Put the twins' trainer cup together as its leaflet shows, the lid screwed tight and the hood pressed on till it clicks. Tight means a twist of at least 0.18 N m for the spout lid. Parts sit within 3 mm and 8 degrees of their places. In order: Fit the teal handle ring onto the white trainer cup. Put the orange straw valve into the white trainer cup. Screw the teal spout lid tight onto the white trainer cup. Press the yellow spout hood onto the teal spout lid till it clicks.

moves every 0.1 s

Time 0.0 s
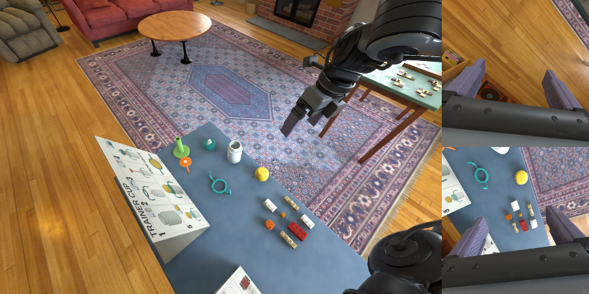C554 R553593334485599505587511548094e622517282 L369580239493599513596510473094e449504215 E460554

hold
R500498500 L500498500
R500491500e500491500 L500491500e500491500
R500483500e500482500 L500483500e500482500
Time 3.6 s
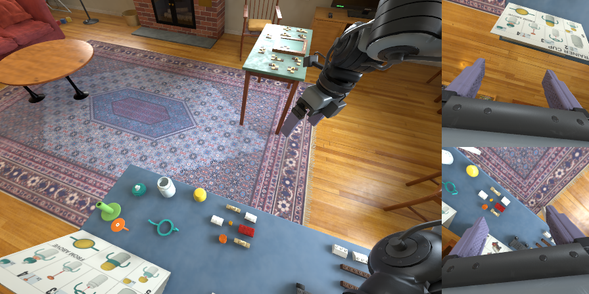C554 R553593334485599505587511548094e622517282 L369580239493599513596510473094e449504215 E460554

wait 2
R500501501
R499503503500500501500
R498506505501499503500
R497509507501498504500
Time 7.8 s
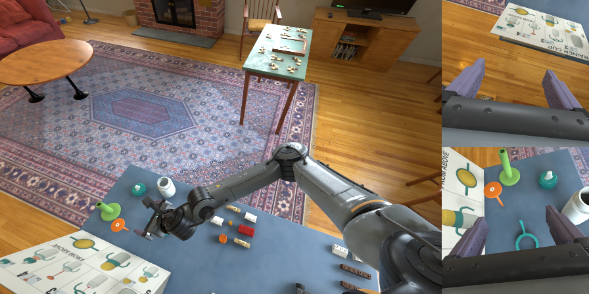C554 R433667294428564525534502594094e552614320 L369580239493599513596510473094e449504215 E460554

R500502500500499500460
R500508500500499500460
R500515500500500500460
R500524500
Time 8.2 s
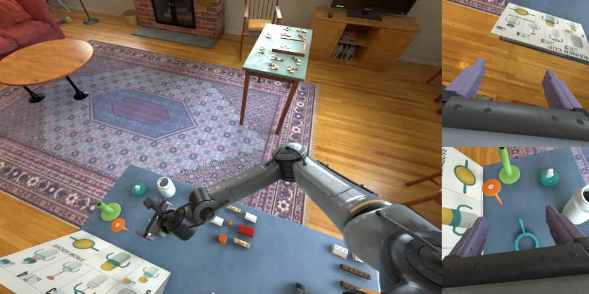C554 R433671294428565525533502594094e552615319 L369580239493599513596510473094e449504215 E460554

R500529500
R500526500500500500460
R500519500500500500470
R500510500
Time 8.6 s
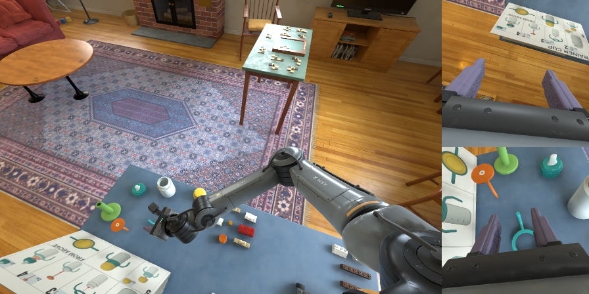C554 R433682294428565525534502594043e550617317 L369580239493599513596510473094e449504215 E460554

R501503500
hold
hold
R498504501 L498500502497502501500
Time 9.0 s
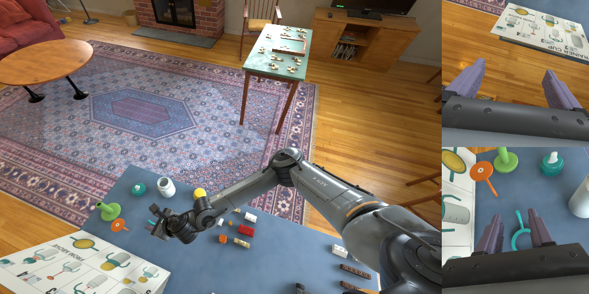C554 R433683294428565525534502594042e550618317 L369580239493599513596510473094e449504215 E460554

R496508502 L495499504493505503500
R493513504 L491498507487510505500
R490518505 L486497510482513507500
R487520505 L482497514477517509500
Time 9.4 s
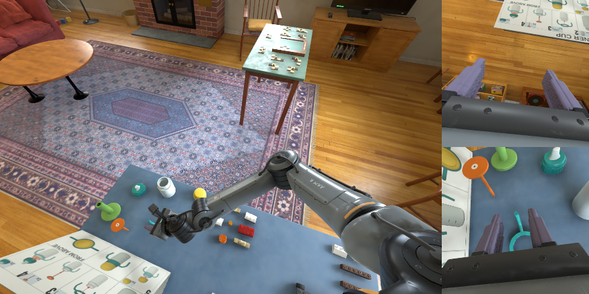C554 R430688295428565525534501594042e547619315 L365579242487599495590510458094e449509221 E460554

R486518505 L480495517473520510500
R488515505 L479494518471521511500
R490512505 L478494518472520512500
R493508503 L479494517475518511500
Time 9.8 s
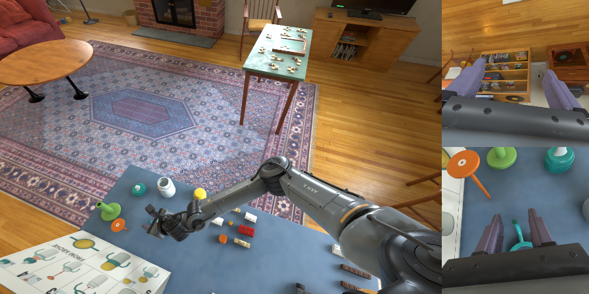C554 R425695298428565525534502594042e542622311 L356576249465586463572499431094e449524234 E460554

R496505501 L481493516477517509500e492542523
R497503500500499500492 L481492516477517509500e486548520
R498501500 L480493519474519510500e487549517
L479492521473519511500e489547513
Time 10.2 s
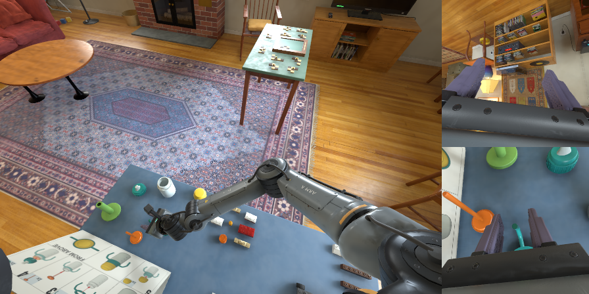C554 R423697298428565524533502594042e541622311 L348574256445566449555483418094e444543243 E460554

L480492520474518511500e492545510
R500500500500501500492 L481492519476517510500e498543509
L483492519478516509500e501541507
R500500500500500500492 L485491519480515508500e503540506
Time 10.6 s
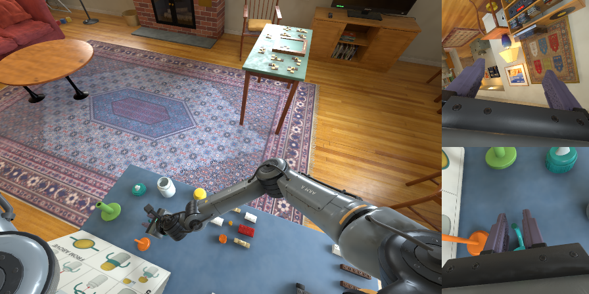C554 R423697298428565525534502594026e541622310 L339570266421533448535454418094e442562247 E460554

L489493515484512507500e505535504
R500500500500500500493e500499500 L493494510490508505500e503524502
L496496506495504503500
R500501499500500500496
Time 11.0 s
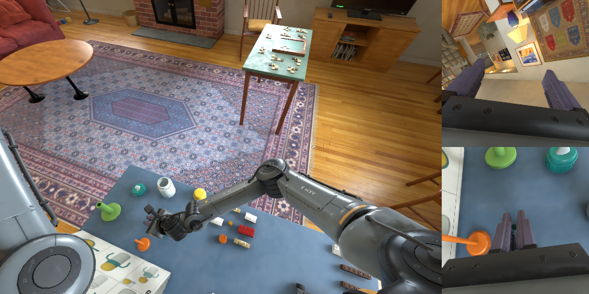C554 R423697298428565525533501594011e541623310 L335569270413520454528443423094e443573248 E460554

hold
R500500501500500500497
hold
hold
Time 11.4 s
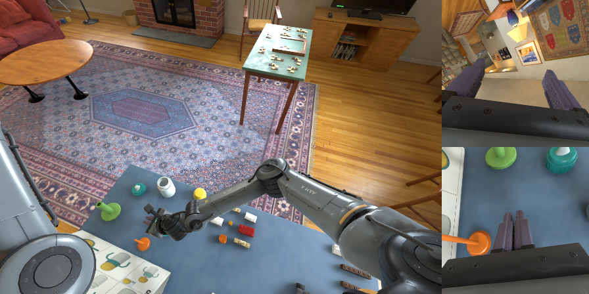C554 R423697298428565525533502594007e541622311 L335568270413519455528443423094e443572248 E460554

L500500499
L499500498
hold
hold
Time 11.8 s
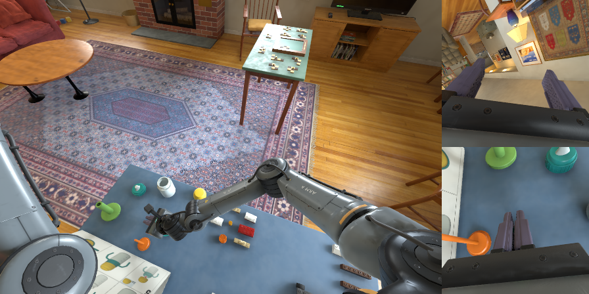C554 R423697298428565525533502594007e541622311 L335568270413519455528443423094e443573248 E460554

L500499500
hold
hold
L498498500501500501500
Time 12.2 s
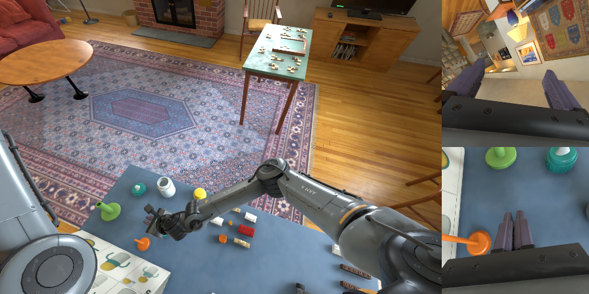C554 R423697298428565525533502594007e541622311 L335568270413519455528443423094e443573248 E460554

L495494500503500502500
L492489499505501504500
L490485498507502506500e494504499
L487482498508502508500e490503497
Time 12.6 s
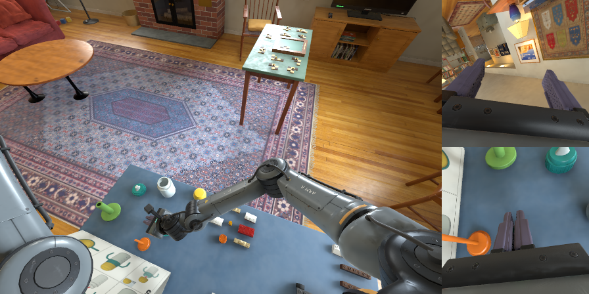C554 R423697298428565525533502594007e540622311 L331563269411516458531452418094e442573247 E460554

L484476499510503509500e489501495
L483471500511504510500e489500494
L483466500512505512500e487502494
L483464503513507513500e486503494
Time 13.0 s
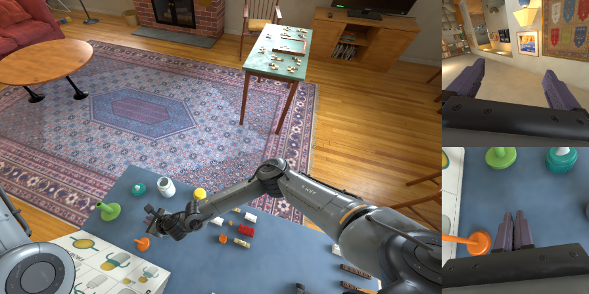C554 R423697298428565525533502594007e541622311 L324549269406507466531472409094e436573245 E460554

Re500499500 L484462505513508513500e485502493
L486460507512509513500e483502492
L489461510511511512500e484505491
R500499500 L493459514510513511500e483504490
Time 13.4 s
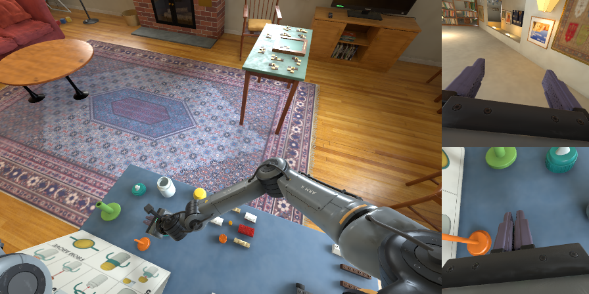C554 R423697298428565525533502594007e541622311 L318532273402495480520495402094e429573241 E460554

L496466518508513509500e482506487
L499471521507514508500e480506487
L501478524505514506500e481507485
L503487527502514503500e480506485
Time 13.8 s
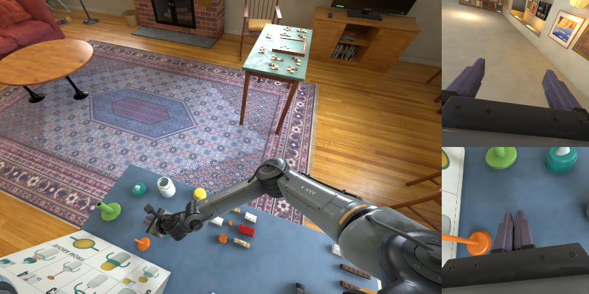C554 R423697298428564525533502594007e541622311 L318520283401485500500505400094e421575235 E460554

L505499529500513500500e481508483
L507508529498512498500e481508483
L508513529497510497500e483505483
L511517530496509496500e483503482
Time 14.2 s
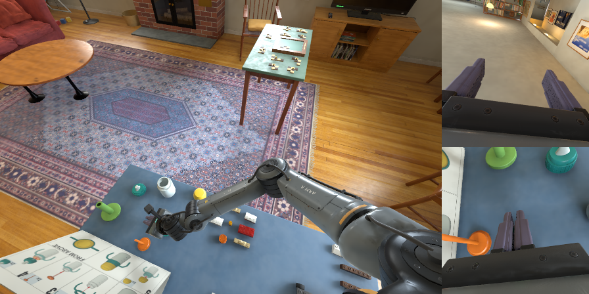C554 R423697298428564525533502594007e541622310 L322524296402489516483503401094e413577228 E460554

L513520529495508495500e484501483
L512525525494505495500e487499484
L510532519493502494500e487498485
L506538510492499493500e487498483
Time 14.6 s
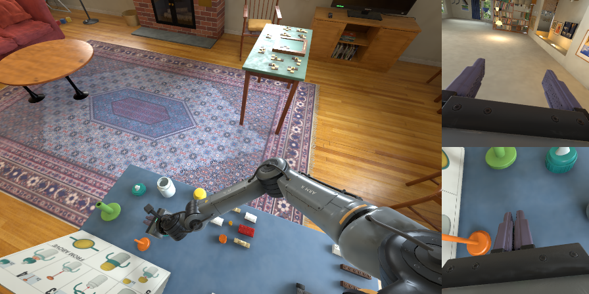C554 R423697298428565525533502594007e541622311 L326537305402499522478495402094e407577222 E460554

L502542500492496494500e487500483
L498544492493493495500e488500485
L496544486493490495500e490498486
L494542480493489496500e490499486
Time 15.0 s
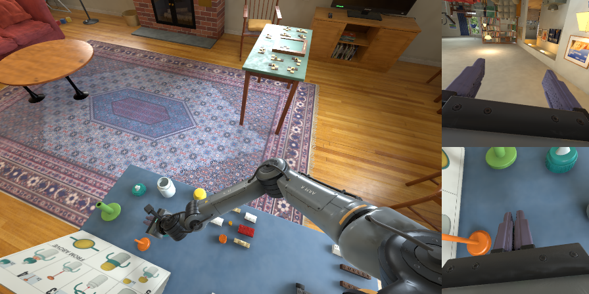C554 R423697298428565525533502594007e540622310 L325556301401508508490485402094e402576215 E460554

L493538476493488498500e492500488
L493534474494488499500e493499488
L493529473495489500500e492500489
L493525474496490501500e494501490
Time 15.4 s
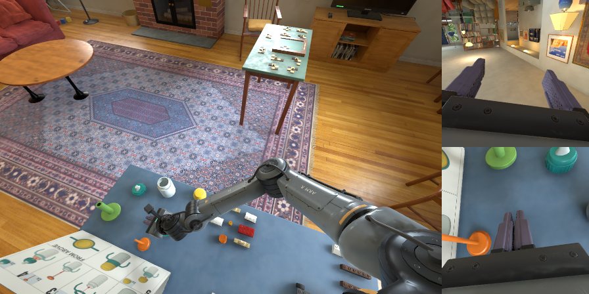C554 R423697298428565525533502594007e541622311 L322571289401508490507477403094e399576209 E460554

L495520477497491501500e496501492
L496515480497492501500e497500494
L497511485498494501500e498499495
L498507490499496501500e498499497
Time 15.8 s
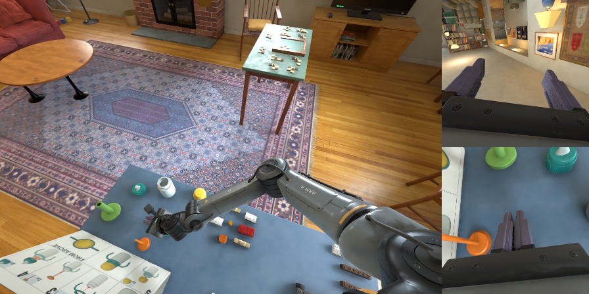C554 R423697298428565525533502594007e541622311 L321577282402506480517474405094e397576206 E460554

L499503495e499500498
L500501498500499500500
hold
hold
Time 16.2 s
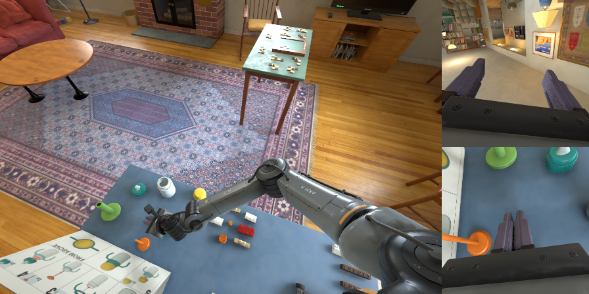C554 R423697298428565525533502594007e541622310 L321577281403505478520474406094e397576206 E460554

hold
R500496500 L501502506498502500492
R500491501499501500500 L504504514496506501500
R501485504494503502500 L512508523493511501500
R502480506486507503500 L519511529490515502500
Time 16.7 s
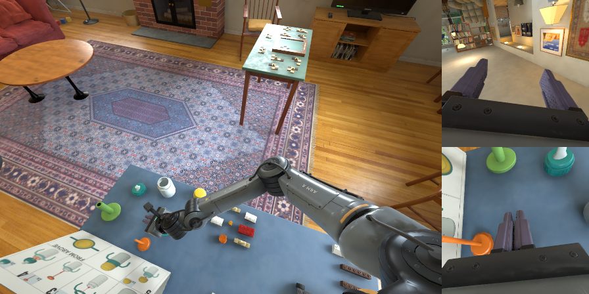C554 R423693299427565524535506593007e542621312 L323579286401503487511468406086e397577206 E460554

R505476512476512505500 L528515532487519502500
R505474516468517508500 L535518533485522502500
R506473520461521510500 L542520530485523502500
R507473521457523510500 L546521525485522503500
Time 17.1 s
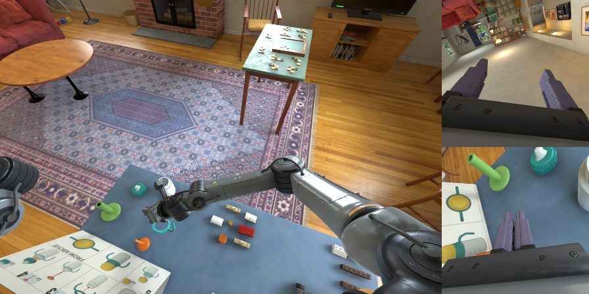C554 R425684304425565514551542575007e553623313 L336586299401501514488451414086e395578201 E460554

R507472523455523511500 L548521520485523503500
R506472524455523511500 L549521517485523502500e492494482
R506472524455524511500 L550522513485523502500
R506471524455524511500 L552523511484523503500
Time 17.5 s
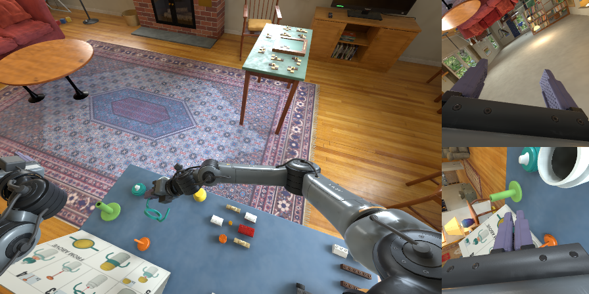C554 R429669316416555499555584500007e562626312 L360596308413505550461430440086e392575194 E460554

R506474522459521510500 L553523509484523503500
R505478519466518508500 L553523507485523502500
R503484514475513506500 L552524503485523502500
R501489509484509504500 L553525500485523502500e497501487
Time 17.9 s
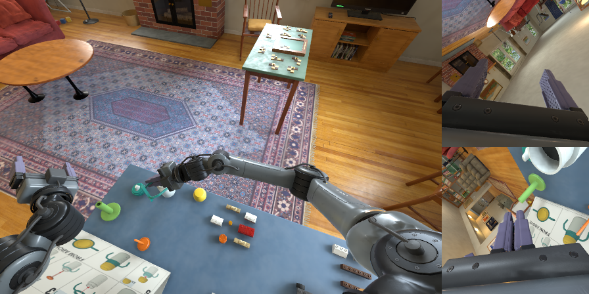C554 R431659324410543497537574444007e567630309 L383606311435517574449418474086e390575187 E460554

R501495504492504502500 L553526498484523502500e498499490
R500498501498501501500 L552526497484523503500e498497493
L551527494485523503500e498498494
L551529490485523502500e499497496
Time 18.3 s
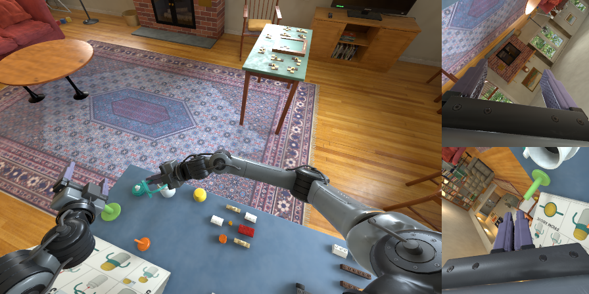C554 R431658325409541497533571438007e568631308 L407618310462534586450414512086e389575184 E460554

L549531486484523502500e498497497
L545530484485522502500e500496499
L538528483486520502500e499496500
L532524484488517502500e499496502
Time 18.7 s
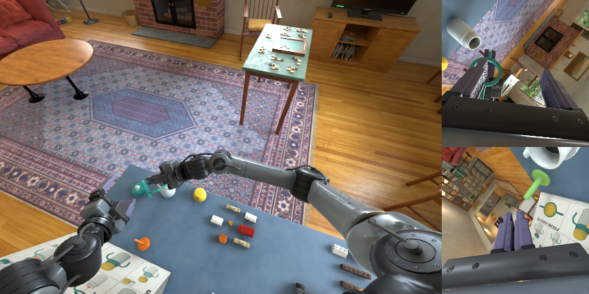C554 R431658325409541498533571438007e568631308 L427631303489552584462419545086e389573183 E460554

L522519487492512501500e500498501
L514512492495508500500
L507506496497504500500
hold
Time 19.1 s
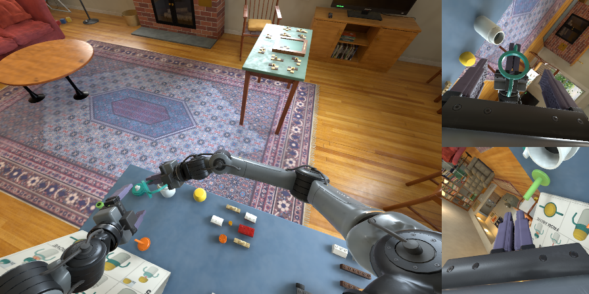C554 R431659325409541498533571438007e568631308 L434637299500560580470423557086e389573184 E460554

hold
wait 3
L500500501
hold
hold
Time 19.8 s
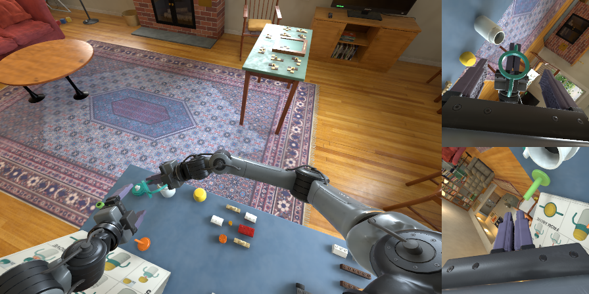C554 R431659325409541498533571438007e568631308 L434637299500560580470424557086e389573184 E460554

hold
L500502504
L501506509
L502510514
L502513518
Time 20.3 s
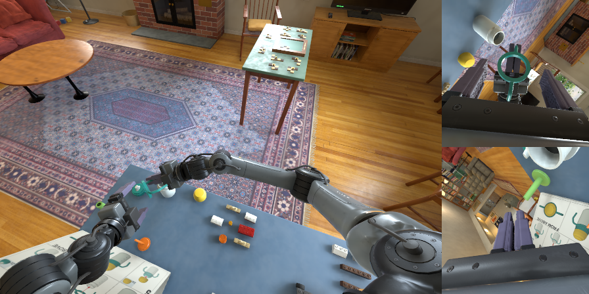C554 R431659325409541498533571438007e568631308 L434640303500560580470424557086e390574188 E460554

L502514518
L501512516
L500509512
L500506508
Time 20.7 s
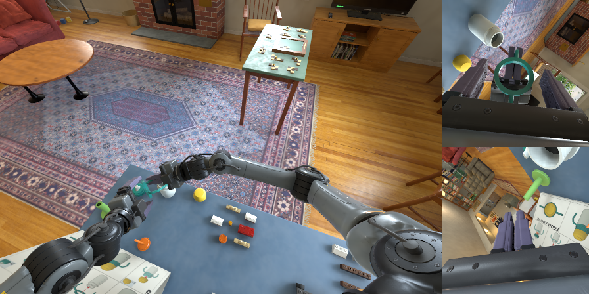C554 R431659325409541498533571438007e568631308 L435645309500560580470424557086e392578194 E460554

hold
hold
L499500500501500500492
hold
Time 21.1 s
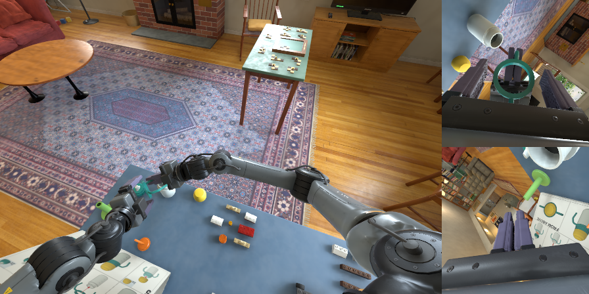C554 R431659325409541498533571438007e568631308 L435646311500560580470423557086e393579195 E460554

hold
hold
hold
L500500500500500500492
